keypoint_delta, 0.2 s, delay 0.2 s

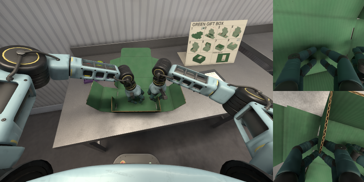R 112 518 330, 2 100 -1, -96 2 -28, 0, tips 19 -5 130, 19 7 131, -19 4 130, -19 -5 130. L 6 541 329, 26 97 1, 97 -26 1, 10, tips 19 13 131, 19 -13 131, -19 -13 131, -19 13 131. Base. Head 0 54. Camera 562, 0 81 59, 100 0 0

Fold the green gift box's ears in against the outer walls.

R504525511494500504494500504t499525484i500463471m500466472r500534473 L490479499529492499472507499t500506500i500476502m500474503r500506500 B500500500
